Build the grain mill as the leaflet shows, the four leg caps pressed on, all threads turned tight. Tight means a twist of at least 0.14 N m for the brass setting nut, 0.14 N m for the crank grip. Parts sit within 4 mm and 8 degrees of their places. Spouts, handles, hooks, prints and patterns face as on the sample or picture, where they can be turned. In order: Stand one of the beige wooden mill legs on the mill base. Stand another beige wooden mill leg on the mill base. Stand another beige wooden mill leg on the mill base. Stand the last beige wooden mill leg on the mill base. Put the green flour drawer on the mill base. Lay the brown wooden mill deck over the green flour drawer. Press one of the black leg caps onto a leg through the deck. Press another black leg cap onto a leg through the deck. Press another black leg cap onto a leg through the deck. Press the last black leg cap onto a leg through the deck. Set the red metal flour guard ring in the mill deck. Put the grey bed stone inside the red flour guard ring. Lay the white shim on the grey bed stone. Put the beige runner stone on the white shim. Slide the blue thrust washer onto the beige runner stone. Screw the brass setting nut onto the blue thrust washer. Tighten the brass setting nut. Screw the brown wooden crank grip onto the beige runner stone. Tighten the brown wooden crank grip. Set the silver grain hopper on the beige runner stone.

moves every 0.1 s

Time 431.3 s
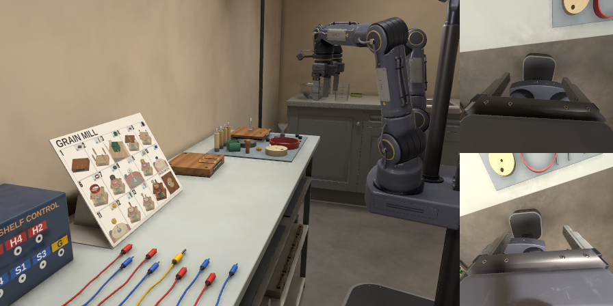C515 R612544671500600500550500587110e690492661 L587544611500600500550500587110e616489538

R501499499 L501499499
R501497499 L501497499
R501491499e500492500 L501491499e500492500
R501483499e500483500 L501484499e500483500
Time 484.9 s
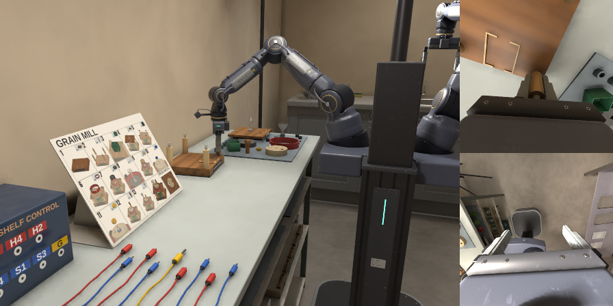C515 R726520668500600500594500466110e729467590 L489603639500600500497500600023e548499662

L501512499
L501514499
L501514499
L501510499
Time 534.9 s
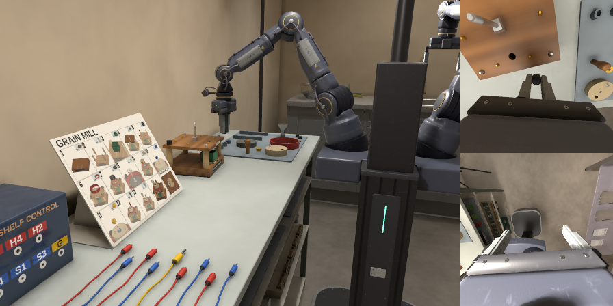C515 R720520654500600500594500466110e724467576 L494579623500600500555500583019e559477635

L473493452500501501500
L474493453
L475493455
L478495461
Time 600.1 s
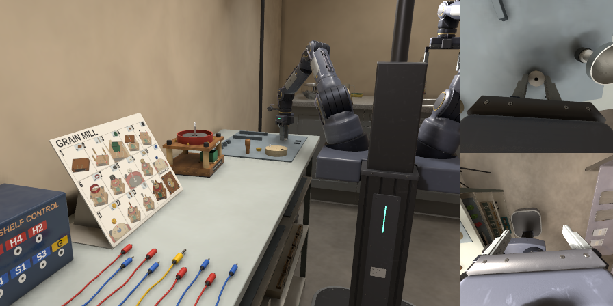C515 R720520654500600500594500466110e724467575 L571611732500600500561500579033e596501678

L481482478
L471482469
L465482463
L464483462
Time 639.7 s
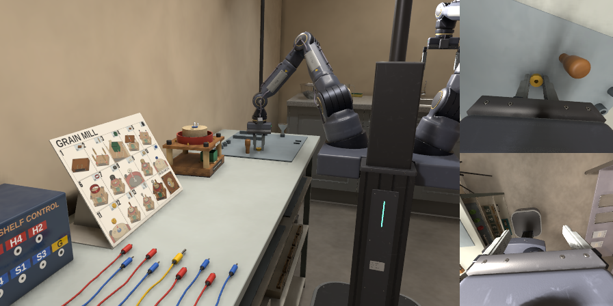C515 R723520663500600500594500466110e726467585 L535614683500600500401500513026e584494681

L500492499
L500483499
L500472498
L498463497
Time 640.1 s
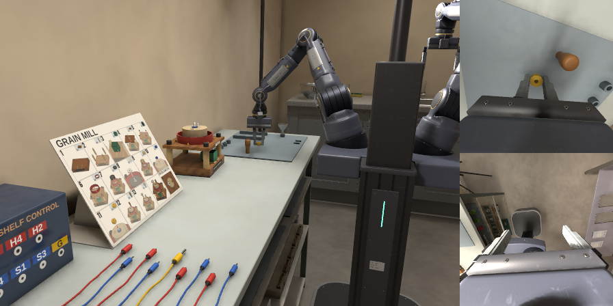C515 R723520664500600500594500466110e726467585 L534607683500600500401500513026e587490678

L493461493500497500500
L488465489500492500500e507487488
L482471483500487500500e501493492
L478475480500483500500
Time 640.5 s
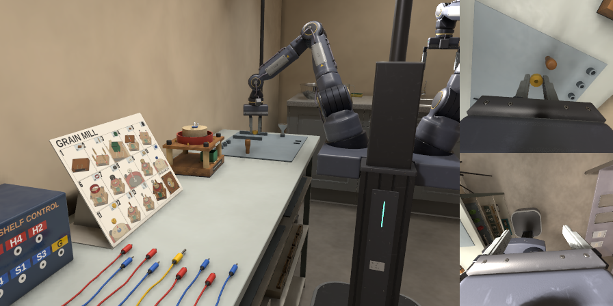C515 R723520663500600500594500466110e726467585 L528591677500600500400500499026e590484672

L476479478500481500500
L475480477500481500500
L475481477500481500500
L476481477500481500500
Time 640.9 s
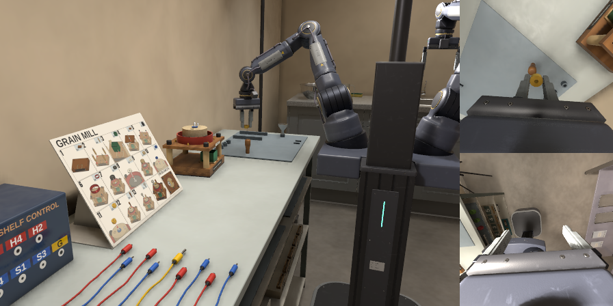C515 R723520663500600500594500466110e726467585 L517582668500600500405500470026e585483670

L475480477500481500500
L475481478500481500500
L475481477500481500500
L476481477500481500500
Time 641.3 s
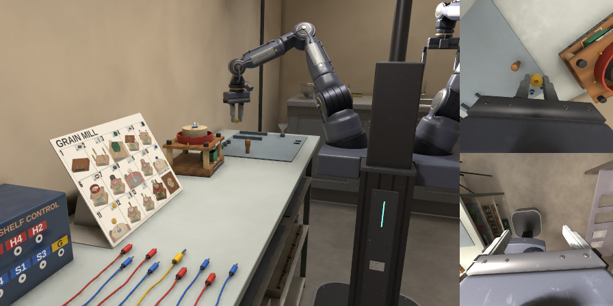C515 R723520663500600500594500466110e727467585 L508575660500600500415500447026e579485670

L476480477500481501500
L476481477500482501500
L476481477500482500500
L475481477500481500500
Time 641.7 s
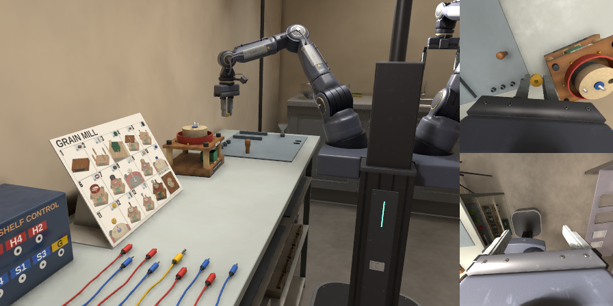C515 R723520663500600500594500466110e727467586 L496566649500600500436500423026e570487668

L475480477500481500500
L476481477501481500500
L476482476500481500500
L475483476500481500500
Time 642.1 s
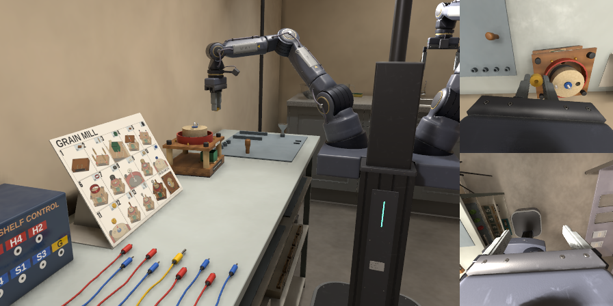C515 R723520663500600500594500466110e727467586 L487559641500600500457500410026e560491665

L473485475500481501500
L473488475500481501500
L473495475500481500500e469520487
L474502475500481500500e469522485
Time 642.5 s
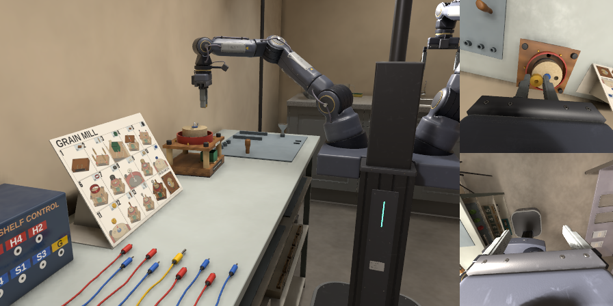C515 R723519663500600500594500466110e727467586 L473555629501600500489500401026e547498659

L476513478500482501500e473522486
L480520481501483501500e478522489
L488521488501489501500
L495516494
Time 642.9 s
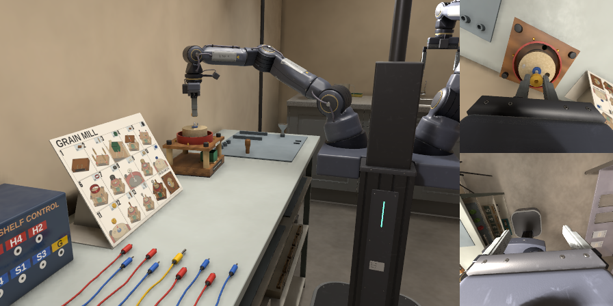C515 R723519663500600500594500466110e727467586 L466563622500600501509501400026e537507654

L500508498
L501502499
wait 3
L501499499
hold
hold
L502499499
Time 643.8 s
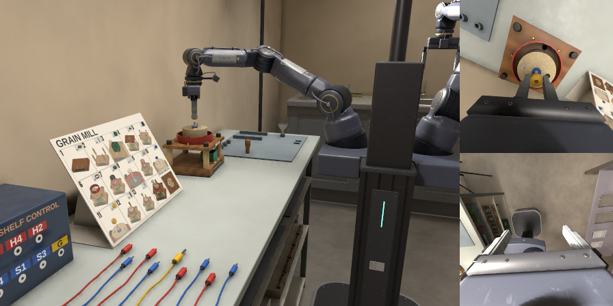C515 R723519663500600500594500466110e727467585 L466565622500600500508500400026e537508655

hold
hold
hold
L500501499
L499503499
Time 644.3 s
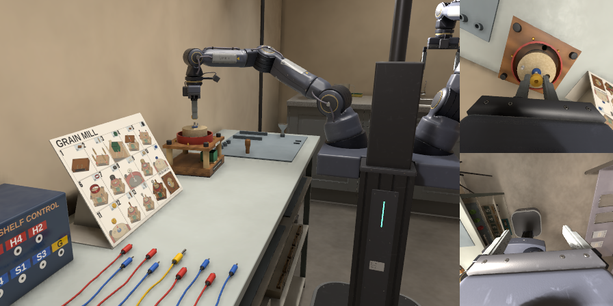C515 R723519663500600500594500466110e727467585 L466565622500600500508500400026e537508655

L500505499
L501505499
L501504499
L501504499
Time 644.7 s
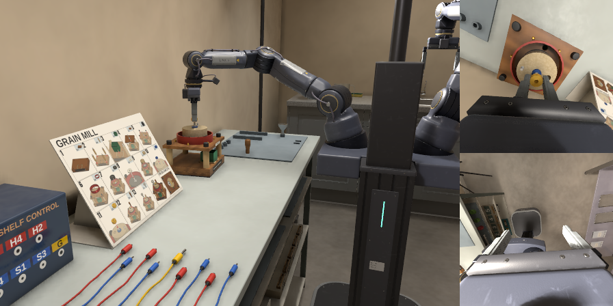C515 R723519663500600500594500466110e727467585 L466567622500600500508500400026e537509655

L501504499
L501503499
hold
hold
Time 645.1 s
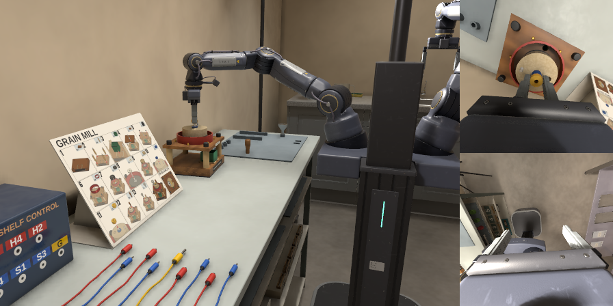C515 R723519663500600500594500466110e727467585 L466569622500600500508500400026e537509655

hold
L501501499
L501504499
L500505499
L500504499499501500500
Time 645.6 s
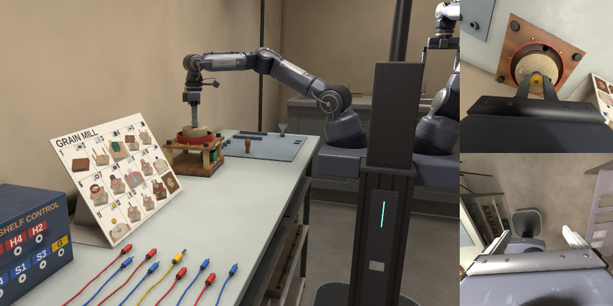C515 R723519663500600500594500466110e727467585 L466570622500600500508500400026e536510656

L501502499499505500500
L501500499500513500500
L501500499500530500500
L501500499500546500500e501496497
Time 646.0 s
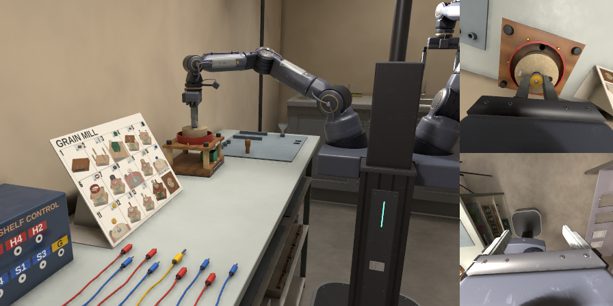C515 R723520663500600500594500466110e727467585 L466571622500600500485500401026e537509655

L501500499500553500500
L501500499500554500500
L501500499500555500500
L501500499500554500500
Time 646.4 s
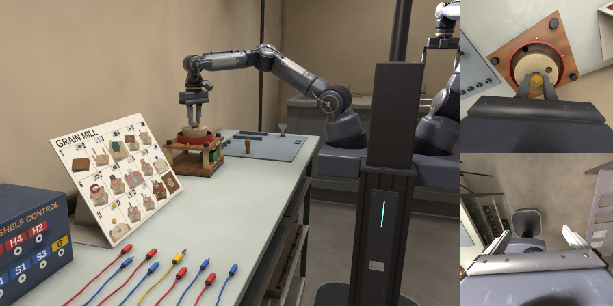C515 R723519663500600500594500466110e727467586 L466571622500600500419500441026e537506653

L501500500500555500500e501494496
L501500500500556500500
L501500500500555500500
L501500500500555500500
